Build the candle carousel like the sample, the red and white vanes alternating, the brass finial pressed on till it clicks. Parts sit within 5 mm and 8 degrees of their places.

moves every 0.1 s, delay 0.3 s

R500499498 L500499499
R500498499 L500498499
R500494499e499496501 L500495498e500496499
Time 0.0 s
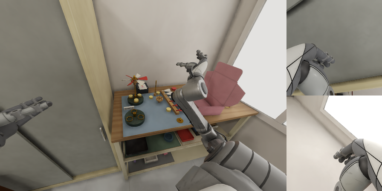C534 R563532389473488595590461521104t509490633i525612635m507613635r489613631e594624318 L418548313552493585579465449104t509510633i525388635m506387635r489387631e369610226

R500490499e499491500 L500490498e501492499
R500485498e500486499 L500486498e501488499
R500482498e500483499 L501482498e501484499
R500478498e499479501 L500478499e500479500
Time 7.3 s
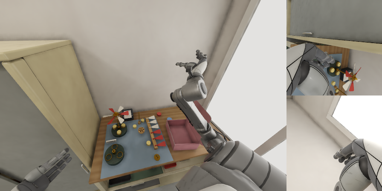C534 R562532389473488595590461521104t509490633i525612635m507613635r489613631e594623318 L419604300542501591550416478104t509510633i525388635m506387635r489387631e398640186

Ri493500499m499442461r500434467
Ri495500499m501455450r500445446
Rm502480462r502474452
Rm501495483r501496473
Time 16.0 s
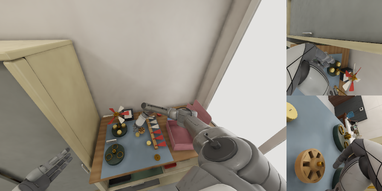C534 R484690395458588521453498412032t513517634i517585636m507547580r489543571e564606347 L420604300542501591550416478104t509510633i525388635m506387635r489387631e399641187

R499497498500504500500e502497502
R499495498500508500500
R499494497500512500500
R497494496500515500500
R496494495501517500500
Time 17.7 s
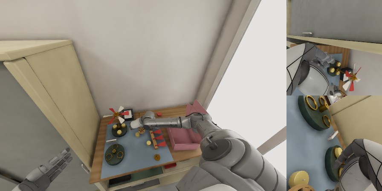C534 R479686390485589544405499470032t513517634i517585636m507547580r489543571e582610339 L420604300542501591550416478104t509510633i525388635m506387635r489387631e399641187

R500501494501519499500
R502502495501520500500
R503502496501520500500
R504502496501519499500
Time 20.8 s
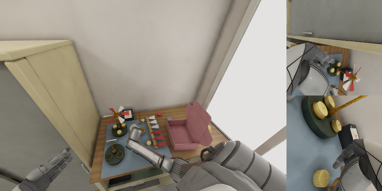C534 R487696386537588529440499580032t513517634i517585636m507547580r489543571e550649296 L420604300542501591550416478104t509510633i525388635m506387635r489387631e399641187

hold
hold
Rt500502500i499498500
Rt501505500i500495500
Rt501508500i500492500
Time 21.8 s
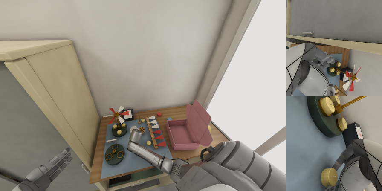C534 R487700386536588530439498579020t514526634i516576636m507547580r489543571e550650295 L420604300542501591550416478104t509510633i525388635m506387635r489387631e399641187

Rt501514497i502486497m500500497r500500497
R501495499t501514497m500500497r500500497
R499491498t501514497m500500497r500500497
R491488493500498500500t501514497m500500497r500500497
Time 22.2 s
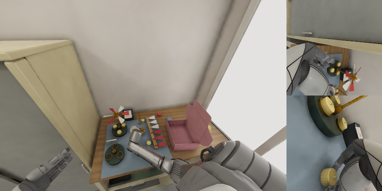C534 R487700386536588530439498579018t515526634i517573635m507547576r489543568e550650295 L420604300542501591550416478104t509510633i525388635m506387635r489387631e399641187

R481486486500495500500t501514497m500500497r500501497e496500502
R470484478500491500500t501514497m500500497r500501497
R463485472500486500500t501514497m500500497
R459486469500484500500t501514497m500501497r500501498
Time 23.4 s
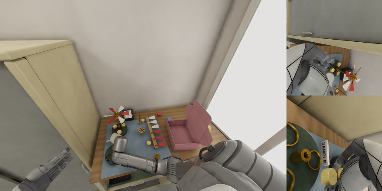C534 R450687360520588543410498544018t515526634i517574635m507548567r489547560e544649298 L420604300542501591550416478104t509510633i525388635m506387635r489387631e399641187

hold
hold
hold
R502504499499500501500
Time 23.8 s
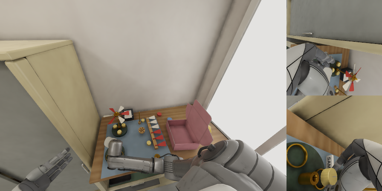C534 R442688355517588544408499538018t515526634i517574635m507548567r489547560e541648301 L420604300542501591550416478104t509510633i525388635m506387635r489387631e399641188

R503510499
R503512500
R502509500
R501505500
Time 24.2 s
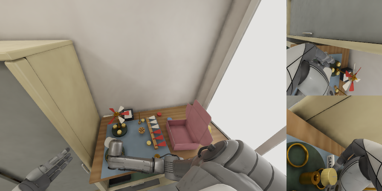C534 R443689355516589543408498538018t515526634i517574635m507548567r489547560e541647301 L420604300542501591550416478104t509510633i525388635m506387635r489387631e399641188

hold
hold
R501499500499500500500t501511498i501490498
R501499500498500501500t500504499i500497499
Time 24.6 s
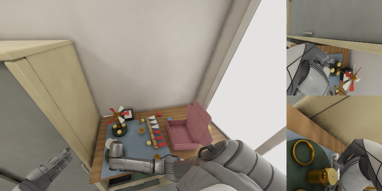C534 R443693355516589543408498538018t515526634i517574635m507548567r489547560e541648300 L420604300542501591550416478104t509510633i525388635m506387635r489387631e399641187

R501499500498500501500t500499500i500501500
R502499500498500501500
R502499500498500501500t500499500
R501498499498500501500t500499500i500501500
R501491499501500500500t499497500i500503500
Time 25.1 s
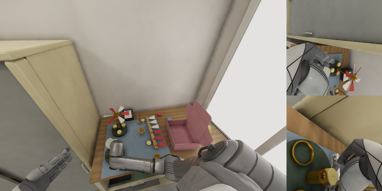C534 R443693355516590542408498539020t514526634i517575635m507548567r489547560e542648300 L420604300542501591550416478104t509510633i525388635m506387635r489387631e399641187

R503484499504500498500t499494500i500507500m500499504r500499503
R513481501504501498500t499493500i500508500m500499506r500497506
R525481504502504499500m500500508r500497507
R540486506500507500500m500500507r500498507
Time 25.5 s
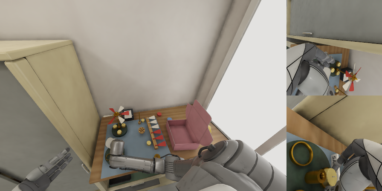C534 R443692355515590540408498539023t514524634i517577636m507548567r489547560e542648301 L420604300542501591550416478104t509510633i525388635m506387635r489387631e399641187

R551491508500510500500m500500506r500499505e535501494
R557496509500511500500
R558499509500512499500m500500502
R557502509501512499500r500500501
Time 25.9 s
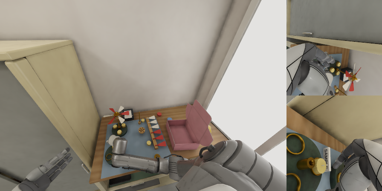C534 R453684356519589542410498543033t513517634i517585636m507547576r489544568e549648300 L420604300542501591550416478104t509510633i525388635m506387635r489387631e400641187

R556503509501512499500m500500501
R556504509500511499500
R556505509500511499500e533495488
R555506508501511500500e532494487
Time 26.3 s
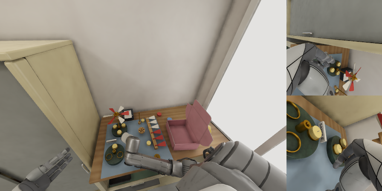C534 R477684360525589539418498557033t513517634i517585636m507547580r489543571e565648294 L420604300542501591550416478104t509510633i525388635m506387635r489387631e399641187

R550507507501510500500e528493487
R538508505500506499500
R526508503500503499500
R513505501
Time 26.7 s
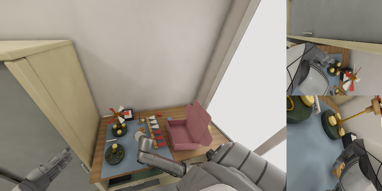C534 R500686364531589534429498570033t513517634i517585636m507547580r489543571e580646288 L420604300542501591550416478104t509510633i525388635m506387635r489387631e399641188

hold
hold
hold
hold
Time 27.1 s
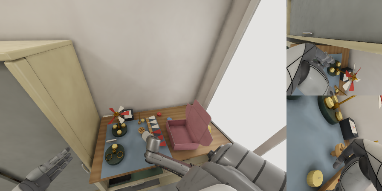C534 R512689365534588532433498574033t513517634i517585636m507547580r489543571e586644285 L420604300542501591550416478104t509510633i525388635m506387635r489387631e399641188

R500511499
R500522499
R500525499
R500521499
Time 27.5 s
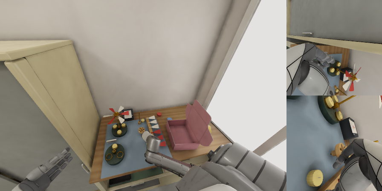C534 R512689365534588532433499574033t513517634i517585636m507547580r489543571e587644285 L420604300542501591550416478104t509510633i525388635m506387635r489387631e399641188

R500512499
hold
hold
hold
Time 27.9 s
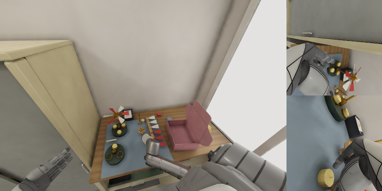C534 R512699365534588532433499574033t513517634i517585636m507547580r489543571e584645283 L420604300542501591550416478104t509510633i525388635m506387635r489387631e399641188

Rt500503500i499496500
Rt501506500i499493500
Rt502509500i500490500
Rt502511500i500494500
Ri500494500
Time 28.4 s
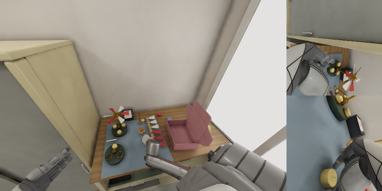C534 R512700365534588532433499574031t513518634i516583636m507547580r489543571e584645282 L420604300542501591550416478104t509510633i525388635m506387635r489387631e399641188

Rt500498500i500498500
Rt500502499i501491498m500500499r500500499
Rt500508498i502487497m500500496r500500497
Rt501514497i502486496
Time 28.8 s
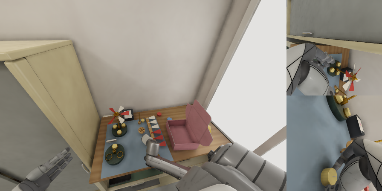C534 R512700365534588532433499574019t515527634i516576636m507547580r489543571e584645282 L420604300542501591550416478104t509510633i525388635m506387635r489387631e399641188

Rt501514497m500500497r500500497
R501497499t501516497i501487497m500500497r500500497
R501494499t501515497m500500497r500500497
R496487498t501515497m500500497r500500497
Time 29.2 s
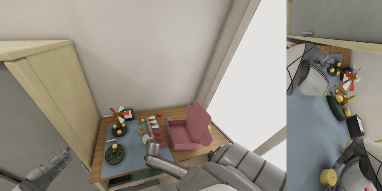C534 R512700365534588532433499574018t514525634i517572635m507547577r489543569e584645282 L420604300542501591550416478104t509510633i525388635m506387635r489387631e399641188

R489479495500499500500t501514497m500500497r500501497
R478474490500497500500t501514496m500500497r500501497
R466473485500495500500t501514496m500500497r500501497e484504511
R456474482500493500500t501514497m500500497r500501498
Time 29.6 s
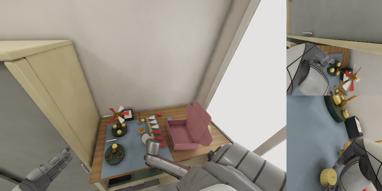C534 R511696365534588532433498574018t515526634i516573635m507547573r489543565e584645283 L420604300542501591550416478104t509510633i525388635m506387635r489387631e399641188

R453476481500492500500t500514497i502486496m500501498
R452479480500491500500t500514497m500501498r500502499
R451481479500491500500t500514497
R451483479500492500500t500514497
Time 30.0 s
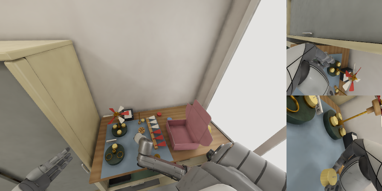C534 R495685359531588535427498568018t515526634i516573635m507547569r489545561e578647286 L420604300542501591550416478104t509510633i525388635m506387635r489387631e399641188

R450485479500492500500t500514497e463504510
R449488479499491500500t500514497
R450490479499491501500t500514497
R450495478500491501500t500514497e463499507
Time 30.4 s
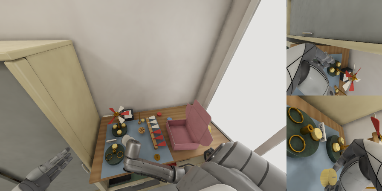C534 R474678350527588539419498558018t515526634i516572635m507548568r489547560e564650289 L420604300542501591550416478104t509510633i525388635m506387635r489387631e399641188

R450500478500492501500t500514497e466494518
R453510480500492500500t500514497e471491526
R461523484500493501500t500514497e477491523
R473529489499495501500t500514497e485495510
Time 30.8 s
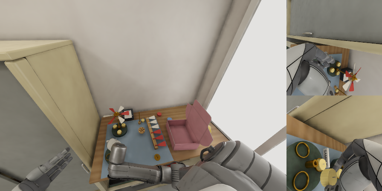C534 R452675342521588542412499547018t515526634i516572635m507548568r489547560e548651293 L420604300542501591550416478104t509510633i525388635m506387635r489387631e399641188

R487527494499497501500t500514497
R497518497t500514497
R502508499t500514497
Rt500514497
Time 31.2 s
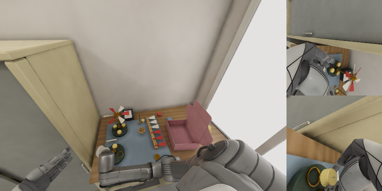C534 R436684336518588544408499540018t515526634i516572635m507548568r489547560e538648300 L420604300542501591550416478104t509510633i525388635m506387635r489387631e400641187

Rt500515497
Rt500515497
Rt500515497
R502500500t500515497
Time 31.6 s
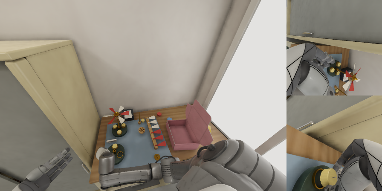C534 R436688335517588544408499539018t515526634i516572635m507548568r489547560e537648299 L420604300542501591550416478104t509510633i525388635m506387635r489387631e399641188

R502505500t500515497
R502510500499500500500t500515497
R501512500t500515497
R501509500t500515497
R501505499t500515497
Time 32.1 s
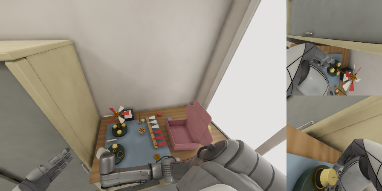C534 R436689336517588544408499539018t514526634i516572635m507548568r489547560e538648299 L420604300542501591550416478104t509510633i525388635m506387635r489387631e399641188

Rt500515496
Rt500515496
R501499500t500515496
Rt500511498i502490498
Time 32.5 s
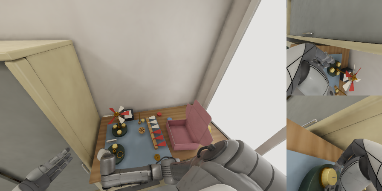C534 R436693336518589543408499539018t514526634i516572635m507548568r489547560e538648298 L420604300542501591550416478104t509510633i525388635m506387635r489387631e399641187

Rt500504499i501496499
R501499500499500501500t500499500i500501500
R501499500498500502500
R502499500497500501500t500499500
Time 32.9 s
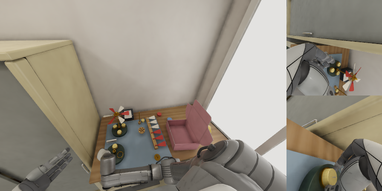C534 R436693336517589543408499539018t515526634i516573635m507548568r489547560e538648298 L420604300542501591550416478104t509510633i525388635m506387635r489387631e399641187

R502499500498500501500i500501500
R501498500499500501500t500497500i500503500
R501492499501500500500t499494500i500508500m500499504r500499503
R501486499504500498500m500499506r500499506
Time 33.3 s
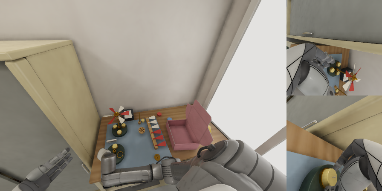C534 R436693336516590540408499539021t514524634i516575635m507548568r489547560e538648299 L420604300542501591550416478104t509510633i525388635m506387635r489387631e399641188

R501484499t499497500m500500507r500499506
R501486499m500500507r500499506
R501492500m499500506r500498505
R501497500t500501500
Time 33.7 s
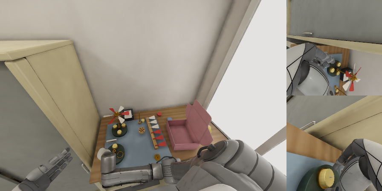C534 R436690336517589542408499539029t513519634i516581635m507547571r489546563e538648299 L420604300542501591550416478104t509510633i525388635m506387635r489387631e399641187

Rm500500502r500499502
hold
Rm500500501
Rt499497501i500504501
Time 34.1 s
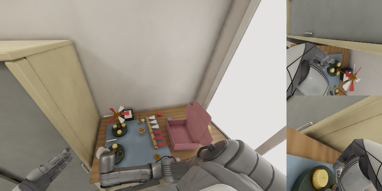C534 R436687336517589543408499539030t513519634i516583635m507547579r489543571e538648299 L420604300542501591550416478104t509510633i525388635m506387635r489387631e399641187

Rt498488502i500514502
Rt496479500i500523500
Rt496476498i500523498
Rt497483497
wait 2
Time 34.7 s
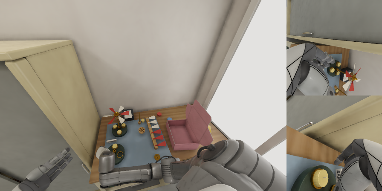C534 R436687336517589543408499539055t511503635i516602637m507547580r489543571e537648299 L420604300542501591550416478104t509510633i525388635m506387635r489387631e399641188

hold
R510496506t500504501i500499500
R519493513501499500500t501508501i500496500e518497512
R530490521501497500500t501511501i500493500e530495518
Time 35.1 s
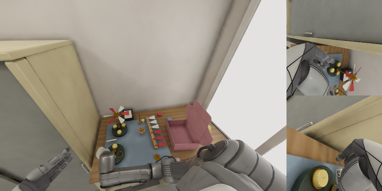C534 R436687336517589543408499539072t509490633i516610635m507547580r489543571e537648299 L420604300542501591550416478104t509510633i525388635m506387635r489387631e399641188

R537488528500496500500t502511500i500494499e538492522
R542488533500495500500t502510499i500495499e543488524
R541487535501494500500t502510495i500494499e544483525
R540487536501494500500t502510492i500492496
